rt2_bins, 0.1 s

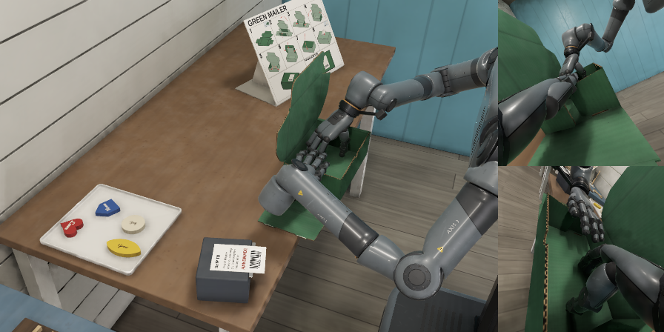R 482 -40 798, 0 1 -100, 63 78 1, 68, tips 16 3 124, 27 88 125, 6 88 124, -16 89 121. L 483 113 789, -17 -50 -85, -10 87 -49, 26, tips 51 -105 74, 33 -143 97, 6 -153 101, -22 -145 92. Base. Camera 220 1181 1682, 31 -74 -60, -92 -39 1

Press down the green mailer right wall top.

0 128 129 127 128 128 128 114 129 132 128 128 125 128 128 127 128 128 128 128 128 128 128 128 128 128 185 128 128 128 128 128 128 128 128 128 128 128 128 128 128 128
